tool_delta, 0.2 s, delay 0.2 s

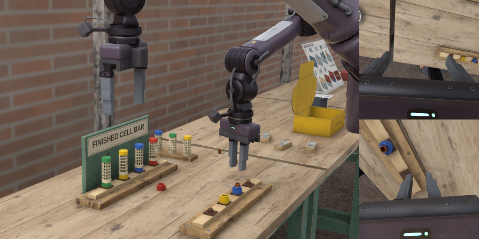R 170 465 1405, 0 100 0, -62 0 79, 26. L -106 227 1063, 0 100 0, 42 0 91, 110. Base. Camera 549, 1 24 97, 100 -2 0

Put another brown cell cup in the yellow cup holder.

R433572515500500500500 L500500499 B500500500
